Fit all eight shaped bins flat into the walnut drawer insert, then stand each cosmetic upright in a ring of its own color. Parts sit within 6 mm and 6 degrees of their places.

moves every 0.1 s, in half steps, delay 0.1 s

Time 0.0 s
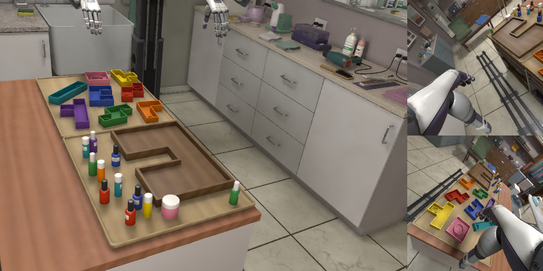C530 R392621679500600500549500413096t515488623i521606624m504606625r487607622l472604602e350609767 L519601650500600500451500587096t515512623i521394624m504394625r487393622l472396602e555575736

hold
B501500499
B503500497
B506500494
B509500490
B512500486
B515500483
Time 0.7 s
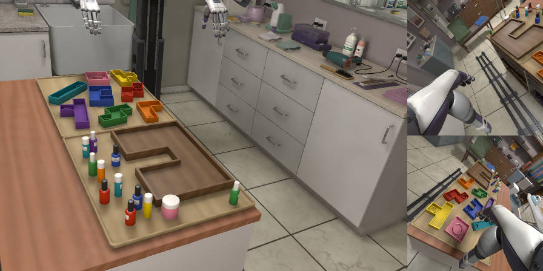C530 R391621679500600500547500412096t515488623i521606624m504606625r487607622l472604602e351609767 L517601647500600500453500588096t515512623i521394624m504394625r487393622l472396602e555575732

B519501480
B522501478
B525501475
B528503471
B532503468
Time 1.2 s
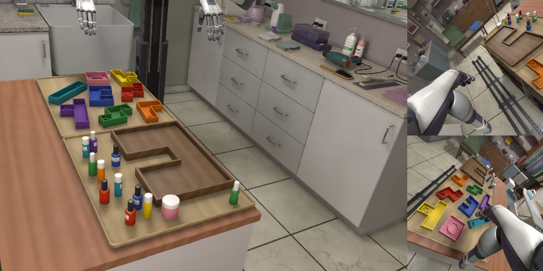C530 R388621674500600500540500408096t515488623i521606624m504606625r487607622l472604602e354609765 L511601632500600500460500592096t515512623i521394624m504394625r487393622l472396602e556575715

B535504466
B538506463
B542507460
B545509458
B547511456
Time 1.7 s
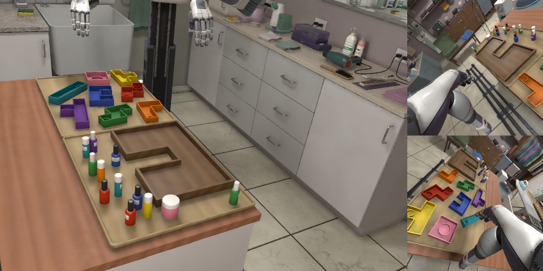C530 R384621667500600500527500404096t515488623i521606624m504606625r487607622l472604602e363609761 L500601609500600500473500596096t515512623i521394624m504394625r487393622l472396602e556575684

B550514454
B553517452
B555519451
B558522448
B559526446
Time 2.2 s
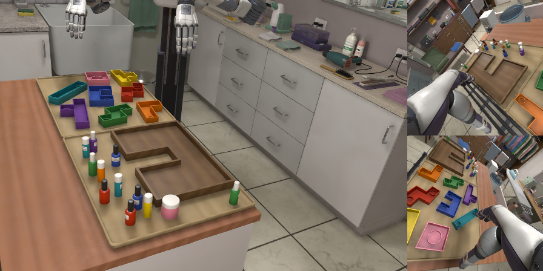C530 R383621657500600500510500400096t515488623i521606624m504606625r487607622l472604602e380609754 L487601580500600500490500600096t515512623i521394624m504394625r487393622l472396602e555575644

B560530445
B560532445
B561536443
B561540442
B560543442
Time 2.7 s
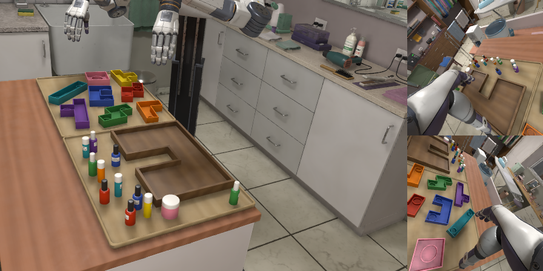C530 R387621647500600500489500401096t515488623i521606624m504606625r487607622l472604602e404609742 L472601549500600500511500599096t515512623i521394624m504394625r487393622l472396602e552575598

B558546443
B557549442
B555552441
B551554441
B548555442
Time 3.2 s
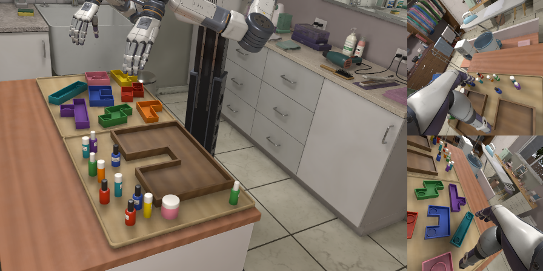C530 R396621638500600500469500405096t515488623i521606624m504606625r487607622l472604602e435609726 L460601525500600500531500595096t515512623i521394624m504394625r487393622l472396602e548575552

B546556442
B543558442
B538558444
B535558445
B531556447
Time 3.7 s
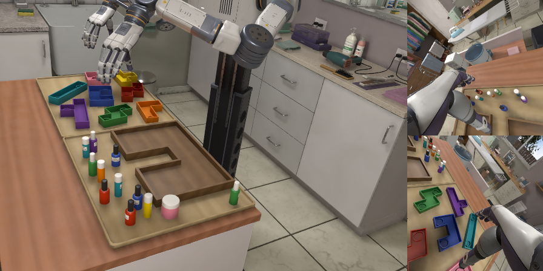C530 R413621630500600500447500415096t515488623i521606624m504606625r487607622l472604602e470609708 L448601504500600501553499585096t515512623i521394624m504394625r487393622l472396602e541575514

B528556447
B524555448
B520552451
B518550453
B515548455
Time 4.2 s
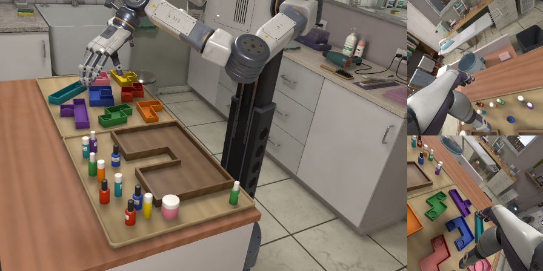C530 R432621625500600500431500427096t515488623i521606624m504606625r487607622l472604602e503609691 L441601495500600501569500573096t515512623i521394624m504394625r487393622l472396602e534575486

B512546457
B510542459
B508540461
B506536465
B505532467
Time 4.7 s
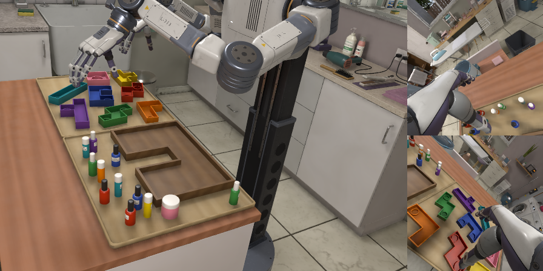C530 R449621622500600500420500440096t515488623i521606624m504606625r487607622l472604602e530609676 L437601493500600501580500560096t515512623i521394624m504394625r487393622l472396602e528575469

B503529470
B502526473
B502523476
B501520479
B500516482
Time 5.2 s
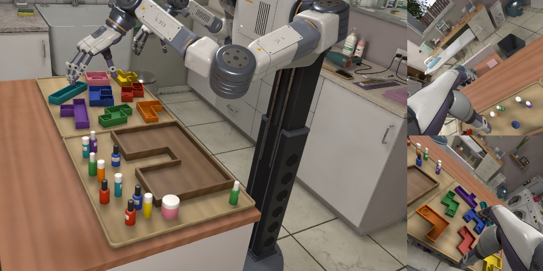C530 R462621621500600500414500449096t515488623i521606624m504606625r487607622l472604602e548609666 L436601494500600500586500551096t515512623i521394624m504394625r487393622l472396602e523575460

B500513485
B500511488
B500508491
B500505494
hold
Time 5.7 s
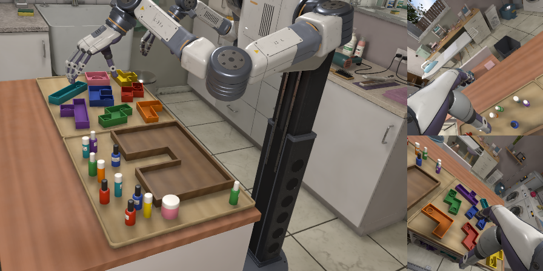C530 R469621621500600500411500454096t515488623i521606624m504606625r487607622l472604602e557609661 L436601496500600500589500546096t515512623i521394624m504394625r487393622l472396602e521575457

hold
hold
hold
hold
hold
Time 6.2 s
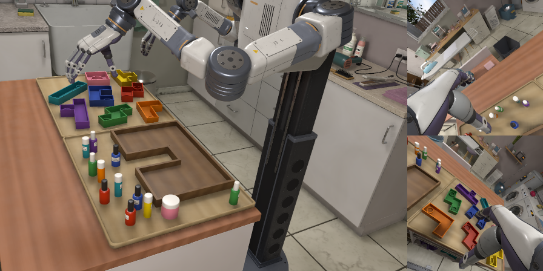C530 R469621622500600500411500454096t515488623i521606624m504606625r487607622l472604602e558609661 L435601496500600500589500546096t515512623i521394624m504394625r487393622l472396602e521575457

hold
Ri501500500r500492501l500499501
Ri502500500m501500500r500462496l502480507
Rm502500500r502437471l505448499
Ri502500500m502500500r502445450l507437472
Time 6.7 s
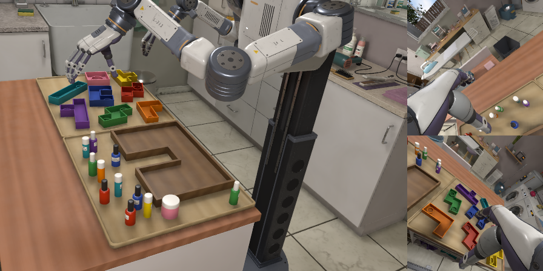C530 R469621621500600500411500454096t515488623i522605624m504606625r487595623l472600605e558609661 L436601496500600500589500546096t515512623i521394624m504394625r487393622l472396602e521575457

Rr502471451l505457453
Rr501494471l502484460
Rl500500480
Rr501501497l501500497
Rl501500498 E509499
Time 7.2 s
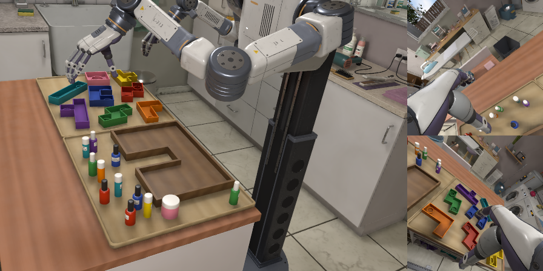C530 R469621621500600500411500454096t515488623i524605624m506606625r490540568l478538562e558609661 L436601496500600500589500546096t515512623i521394624m504394625r487393622l472396602e521575457

Rr500501499 E533495
E565490
E591486
Rl500501499 E599485
E586487
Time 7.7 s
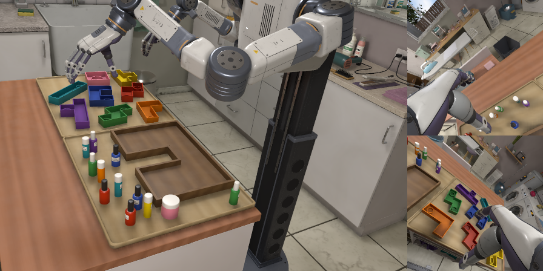C530 R469621621500600500411500454096t515488623i524605624m506606625r490541566l479538561e558609661 L436601496500600500589500546096t515512623i521394624m504394625r487393622l472396602e521575457

E556491
hold
hold
hold
hold
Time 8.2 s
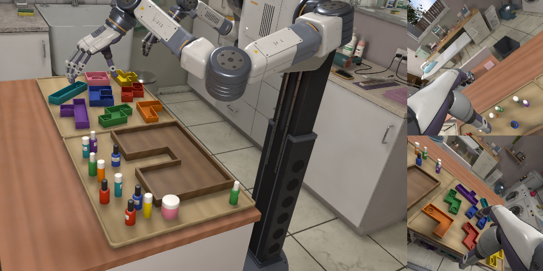C530 R469621621500600500411500454096t515488623i524605624m506606625r490541566l479539560e558609661 L436601496500600500589500546096t515512623i521394624m504394625r487393622l472396602e521575457

hold
hold
R494504499t500505501i500493501m500494500 L517504484500506500500
R486506498t500512501i500485501m500488500 L534508465500512500500
R484508498500502500500t500512501i500486501m500488500 L553514447500516500500
R485508496t500513500i500489500m500488500 L564518436500520500500
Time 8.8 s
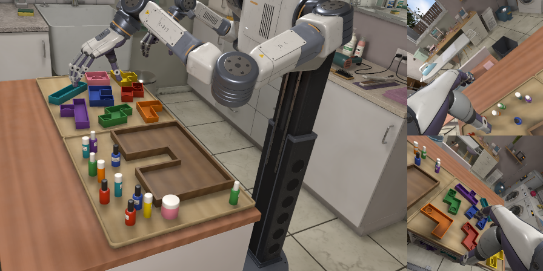C530 R467622621500600500411500454086t515496624i524594626m506598625r490541566l479539560e556609661 L440602491500600500591500541096t515512623i521394624m504394625r487393622l472396602e524577452

R485508496t500512500i500496500m500488500 L572518428500524500500
R484508498500502500500t500506500i500496500m500490500 L575518426500526498500e598506424
R480510499t500506500i500496500m500495500 L574518428500524498500
R474514497500502500500m500498500 L574518428500524498500
R469516498500504500500t500504500i500499500m500498500 L575520426500524500500
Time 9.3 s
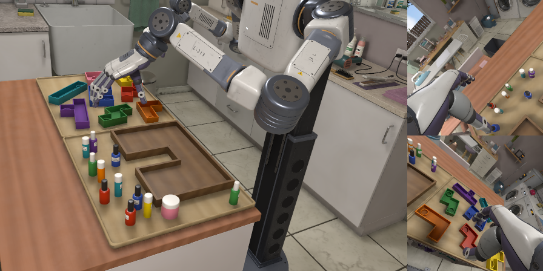C530 R463624621500600500410500455063t515508624i524586626m506584625r490541566l479539560e552610661 L458606474500600500598500522096t515512623i521394624m504394625r487393622l472396602e548580433

R470514496t501515499i499494500m500492499r500500498l500500498 L573520426500524500500
R470516496502502500500t500505500i500497500m500497500r500500499l500500499 L573520424500524498500
R466518497502504500500t500497500i500499500m500502500r500499500l500499500 L575518426502524499500
R443530496500506500500r500500501l500500501 L575518426502524500500
R420542492500508502500r500500501 L572518428500524500500
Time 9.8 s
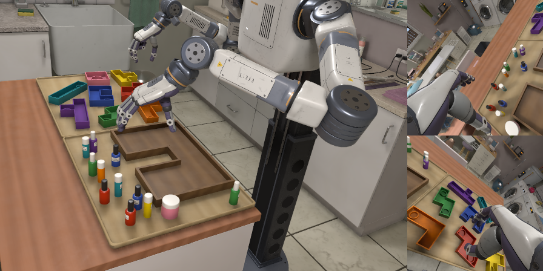C530 R453630620500600500409500459053t515514624i524582626m506582625r490540565l478539559e545612661 L480612452500600500600500497096t515512623i521394624m504394625r487393622l472396602e578578422

R405548490500508502500 L571520425500524500500
R404548490500508500500 L573520426500524500500
R405548490500508500500 L572520428500524500500
R407548491500508502500 L575520426500524498500
R409548491501510502500 L575518426500524498500
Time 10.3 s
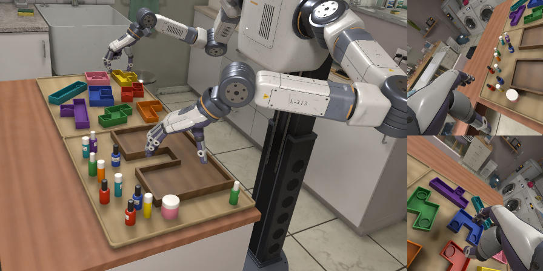C530 R428643617501600500406501465058t515510624i524583626m506584625r490540566l478539560e526615657 L500617432500600500597500475096t515512623i521394624m504394625r487393622l472396602e603569421

R412550490501508502500 L572520430500524500500
R422556490500508502500 L566526434500524500500
R436558492500506502500 L557532440500520500500
R460558496 L542540457500514500500
R480550497500502500500 L524540477500510500500
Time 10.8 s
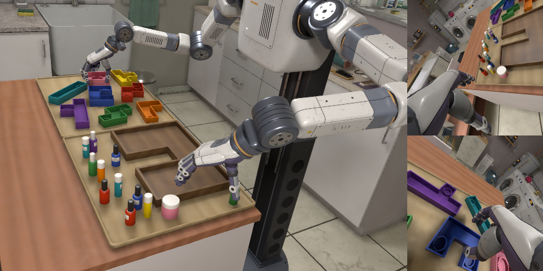C530 R409655615500600500404500471058t515510624i524583626m506584625r490540566l478539560e509618648 L516623415500600500590500457096t515512623i521394624m504394625r487393622l472396602e614562422

R494532499 L513526491
hold
hold
L500500502
hold
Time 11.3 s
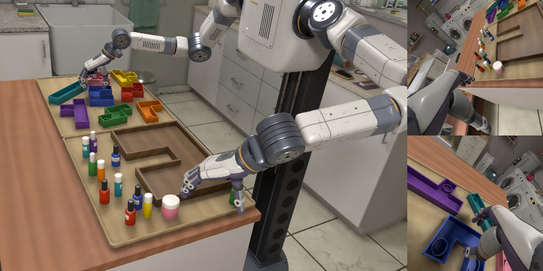C530 R407662615500600500404500472058t515510624i524583626m506584625r490540566l478539560e508619645 L520629412500600500589500454096t515512623i521394624m504394625r487393622l472396602e615562423

hold
R500512500500500502500
R498522500
R500528500
R500526500
R500516500
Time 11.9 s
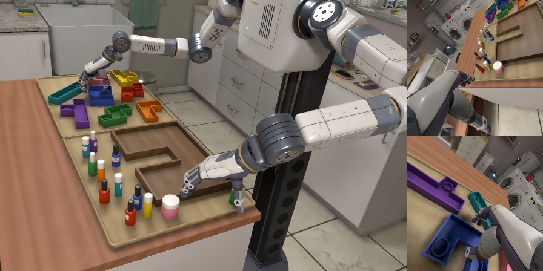C530 R406665615499600500404499472058t515510624i524583626m506584625r490540566l478539560e509620644 L520629412500600500589500454096t515512623i521394624m504394625r487393622l472396602e615562423

R500506500
hold
hold
Rt500506500i500495500m500495500
hold
Rm500495500
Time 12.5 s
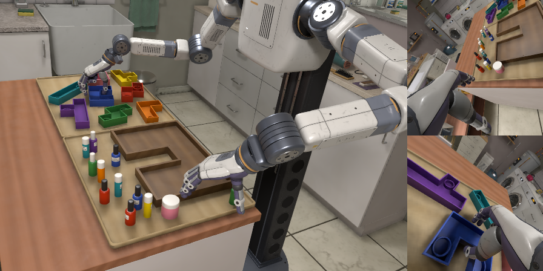C530 R406668615499600500404499472053t515513624i524581626m506581625r490540566l478539560e509620643 L520629412500600500589500454096t515512623i521394624m504394625r487393622l472396602e615562423

Rt500504500i500495500m500495500
Rt500504500i500494500m500495500
Rm500495500
Ri500497500m500498500
Rt501515497i499493498m500494498r500500498l501500498
Rt502526494i499488497m500489496r500500497
Rt502529493i499486497m500488496l501500497
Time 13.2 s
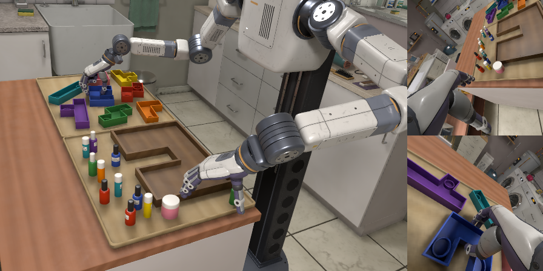C530 R406668615499600500404499472043t515517624i524575626m506575625r490540566l478539559e509620643 L519629412500600500589500454096t515512623i521394624m504394625r487393622l472396602e615562423

R500486500t502529492i499484497m500486496r500500497
R500462500r500500497l501500497e498498501
R508446485e500498502
R523442458500498500500r500500497l500500498 L500500500
R538456433500494500500l500500498
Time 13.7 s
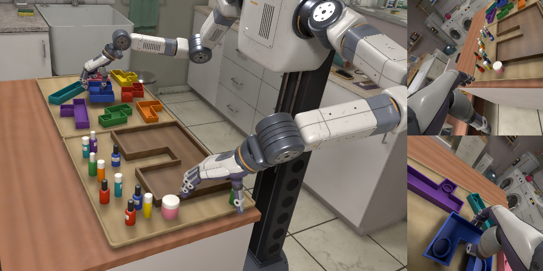C530 R407662614499600500404499472041t515518624i524574626m507575625r490540561l479539555e509620644 L519629412500600500589500454096t515512623i521394624m504394625r487393622l472396602e615562423

R549476413502492500500
R556494403502492499500r500501497l500501498
R554498402500494500500
R554500402500494500500
R556500401500492500500
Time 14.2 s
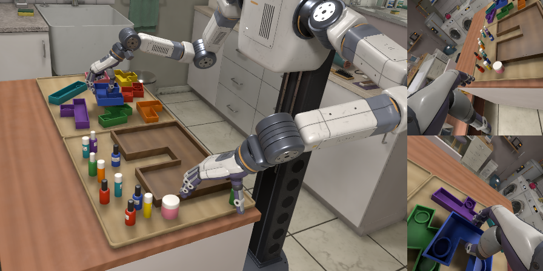C530 R420656591499600501406499467041t515518624i524574626m507575625r490541557l479540552e513624638 L519629412500600500589500454096t515512623i521394624m504394625r487393622l472396602e615562423

R556500401500490500500t503529493r499501499l500501499
R556500401500492500500
R556500401500492498500
R554500402502492499500t504529492r500502499
R554500402502492500500
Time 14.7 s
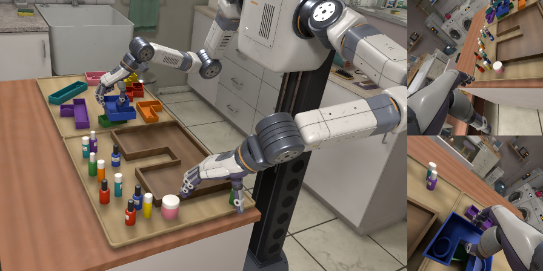C530 R435656565499600502408499460041t515518624i524574626m507575625r490542556l478541551e518630626 L519629412500600500589500454096t515512623i521394624m504394625r487393622l472396602e615562423

R554498402500492500500
R555500405500492500500e502510453
R555502407500492500500e493504461
R545506423500494500500e489502470
R534514439500496500500e484498481
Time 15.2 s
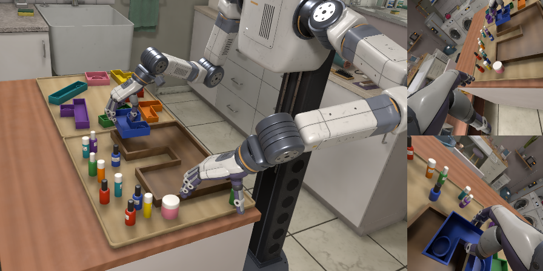C530 R449656539498600503412499453041t516518624i524574626m507574625r490543556l478541551e519634613 L519629412500600500589500454096t515512623i521394624m504394625r487393622l472396602e615563423

R522514462500496500500e485496492
R508506485e492498500
hold
hold
hold
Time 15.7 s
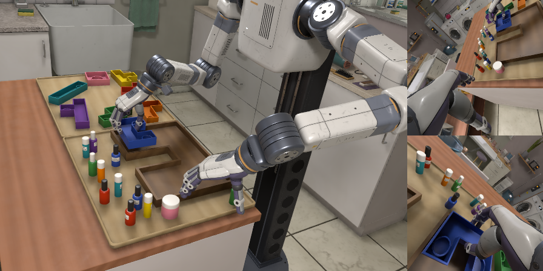C530 R454658530498600503413499451041t516518624i524574626m507574625r490543556l478541551e516633610 L519629412500600500589500454096t515512623i521394624m504394625r487393622l472396602e615563423

R500506500500500498500
R500510502
R500510502500500498500
R500508500
hold
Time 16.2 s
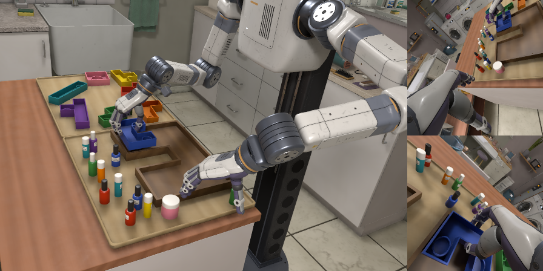C530 R454660530499600503413501451041t516518624i524574626m507574625r490543556l478541551e516633610 L519629412500600500589500454096t515512623i521394624m504394625r487393622l472396602e615563423

R502504500
R502504499
R500504498
R500506498
R500508500t501529492
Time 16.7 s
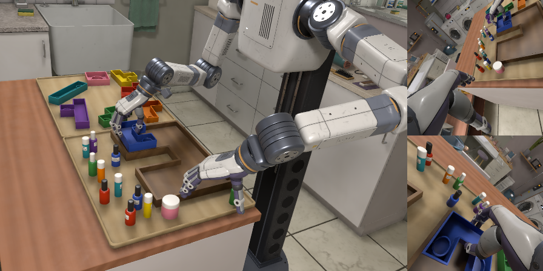C530 R455661530499600503413501451041t516518624i524574626m507574625r490543556l478541551e517633610 L519629412500600500589500454096t515512623i521394624m504394625r487393622l472396602e615563423

R500512502499500498500
R499514504495500497500
R498516501
R496514499
R496508499
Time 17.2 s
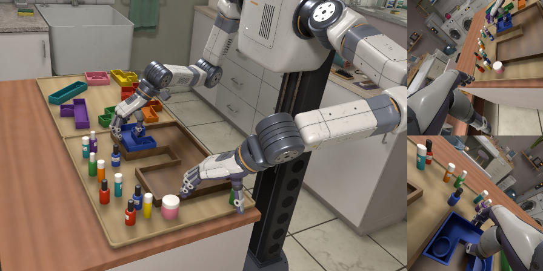C530 R454665530501600501413501451041t516518624i524574626m507574625r490543556l478541551e518634611 L519629412500600500589500454096t515512623i521394624m504394625r487393622l472396602e615563423

hold
hold
hold
Rt501515497i499492498m500493498
R500498500t499500500i500499500m500499500
R500496500t500498500i500502500m500502500
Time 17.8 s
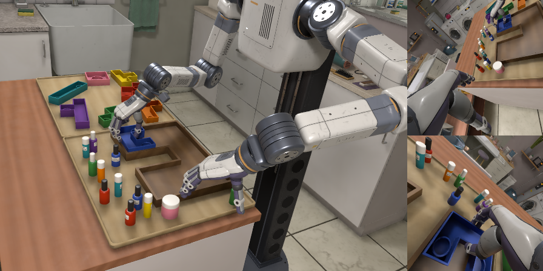C530 R454666530501600501413501451041t516518624i524574626m507575625r490543556l478541551e518634611 L519629412500600500589500454096t515512623i521394624m504394625r487393622l472396602e615563423

R500490500t500496500i500504500m500504500
R497470503t500492500i500510500m500510500r500499502l500499502
R489454512500502500500t500493500r500496503l501497503
R465458539500512500500t500496500i499505500m500504500r500499505l501498505
R441472568500520500500i499500500r500499503
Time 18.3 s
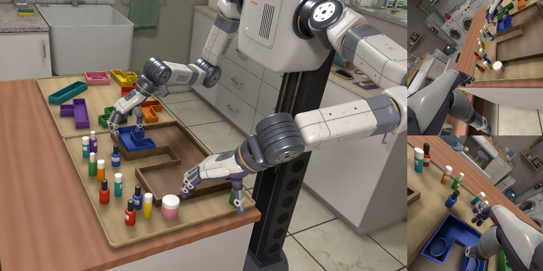C530 R453660531500600500413501451058t515510625i524583626m507583625r490542557l478540553e516633611 L519629412500600500589500454096t515512623i521394624m504394625r487393622l472396602e615563423

R429486583500524500500t500501500r500500506
R426496588500524500500r500499505l500500502
R425500590500526500500
R426500588500526500500r500500502l500500502e479486532
R427500584500524502500e476486529
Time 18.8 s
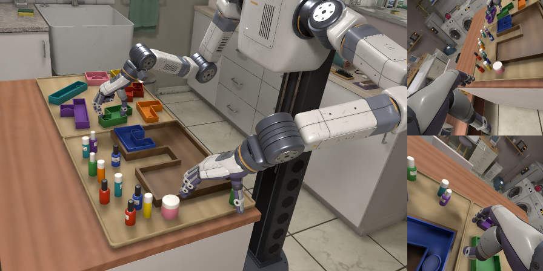C530 R435656552501600500404501471058t515510625i524583626m507583625r490540565l478539557e512631619 L519629412500600500589500454096t515512623i521394624m504394625r487393622l472396602e615563423

R424500586500524502500r500500501l501500502e476486523
R424500588500526500500e475486518
R426498586500526500500
R424498588501526502500
R426500586501526502500
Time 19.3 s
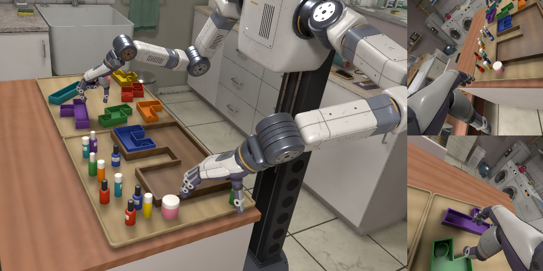C530 R415656575501600499400501494058t515510625i524583626m507583625r490540566l479539559e505627625 L519629412500600500589500454096t515512623i521394624m504394625r487393622l472396602e615562423

R426500588502526500500
R426500586500524500500
R427500584500524502500
R427500584501526502500
R429504583502524500500
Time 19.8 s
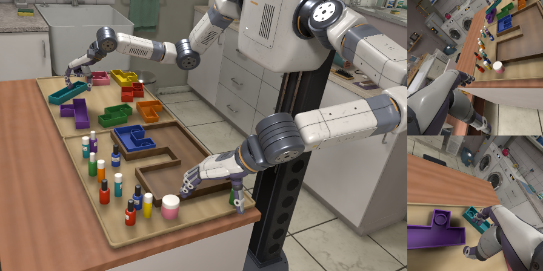C530 R395656599500600499402500517058t515510625i524583626m507583625r490540566l479539559e495622626 L519629412500600500589500454096t515512623i521394624m504394625r487393622l472396602e615563423

R436512574502522500500
R453526554501516502500
R473534532501510502500
R490526514
R498508501
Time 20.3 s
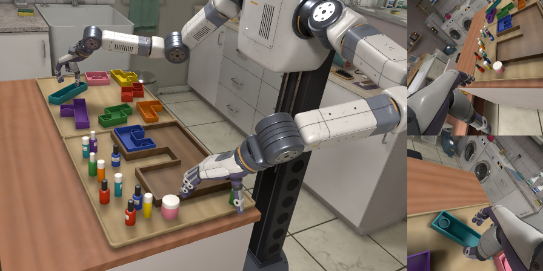C530 R380661616500600500406500534058t515510625i524583626m507583625r490540566l479539559e485616624 L519629412500600500589500454096t515512623i521394624m504394625r487393622l472396602e615563423

R500500498500500500500
hold
R500504500
R498514500
R498524500
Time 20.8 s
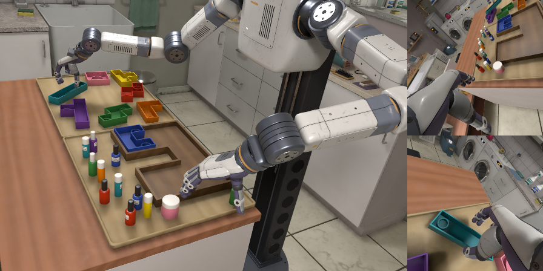C530 R380662616500600500406500535058t515510625i524583626m507583625r490540566l479539559e485615623 L519629412500600500589500454096t515512623i521394624m504394625r487393622l472396602e615563423

R500528500
R500526500
R500518500
hold
hold
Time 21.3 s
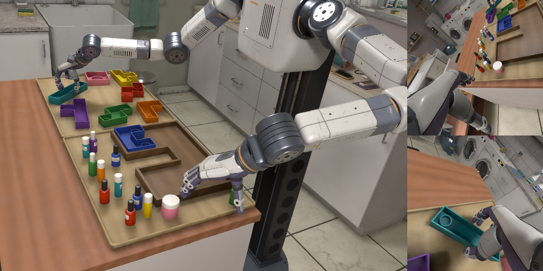C530 R380669616500600500406500535058t515510625i524583626m507583625r490540566l479539559e485616622 L519629412500600500589500454096t515512623i521394624m504394625r487393622l472396602e615563423

hold
Rt500505500i500496500m500495500
hold
Ri500496500m500495500
Rt499504500i500495500m500495500
Rt499504500i500495500m500495500
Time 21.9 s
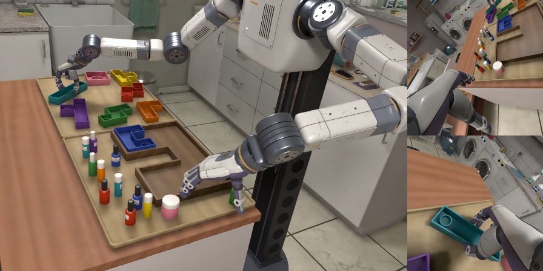C530 R380669616500600500406500535049t516514625i524579626m507578625r490540566l479539559e485616622 L519629412500600500589500454096t515512623i521394624m504394625r487393622l472396602e615563423

Rt500504500i500494500m500495500
Rt500499500i500494500m499500500
Rt500505499i500497499m499498499
Rt501517497i499493498m499493498r500500498l500500498
Rt502529493i499489497m500488496r500500497
R500486500t503530492i499487497m500486496l501500497
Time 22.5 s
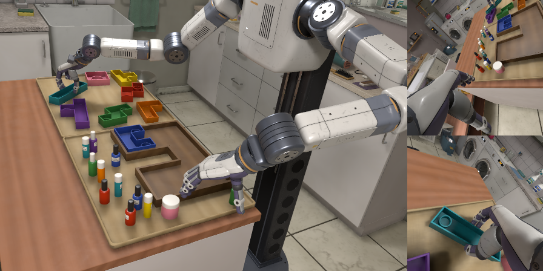C530 R380669616500600500406500535043t515516624i524574625m506575625r490540566l479539559e485616622 L519629412500600500589500454096t515512623i521394624m504394625r487393622l472396602e615563423

R500462500i499485497m500485496r500500497
R513446489500498500500r500500497l501501497
R538444471500494500500
R561458454500490500500r500500497l500500498e542522523
R577478441500486500500r500500497l500500498
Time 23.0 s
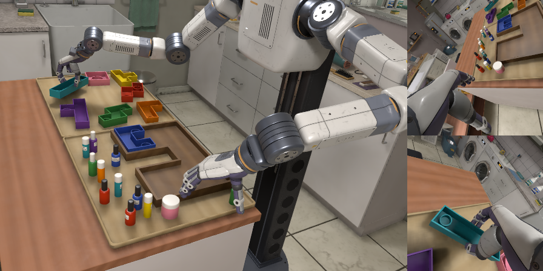C530 R383659613499600500405499533041t515518624i524574625m506574625r490540561l479540555e488617624 L519629412500600500589500454096t515512623i521394624m504394625r487393622l472396602e615563423

R585492433500484498500
R588500432500484498500
R586500431498484500500m499485495r500501498l500501498
R588500432498484500500
R588500432500484498500
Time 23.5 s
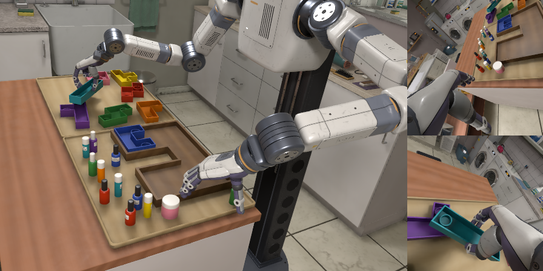C530 R405656596499600500402499519041t515518624i524574625m506574625r491540558l479540553e503625628 L519629412500600500589500454096t515512623i521394624m504394625r487393622l472396602e615562423

R588502432500484498500r499501499l500501499
R588502432498484500500
R585500433498486500500
R588500432500486498500r500502499e541512494
R585500433500484498500
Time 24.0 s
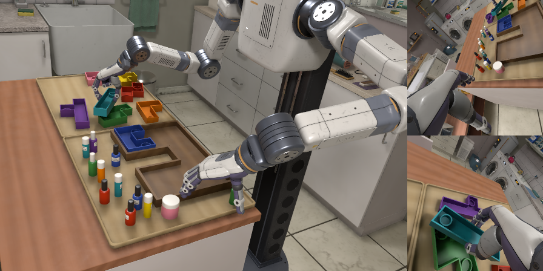C530 R429656578499600500400499505041t515518624i524574625m506574625r490541557l478541551e517630626 L519629412500600500589500454096t515512623i521394624m504394625r487393622l472396602e615562423

R587500434500484500500
R587500434500486500500
R588500432499484498500
R586500431499484498500
R585500433500484500500
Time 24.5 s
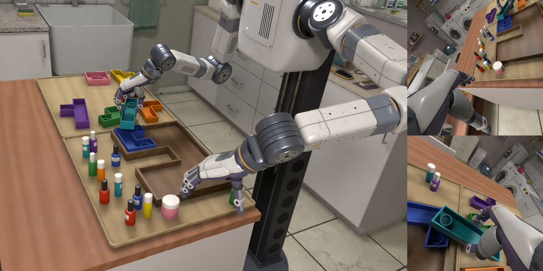C530 R450656562499600500400499493041t515518624i524574625m506574625r490543556l478541551e529633623 L519629412500600500589500454096t515512623i521394624m504394625r487393622l472396602e615562423

R585500433500484500500e527506482
R585500433500486498500e503502495
R585500433500486498500e498502491
R585500433498484500500e490502489
R588500432498484500500e479502484
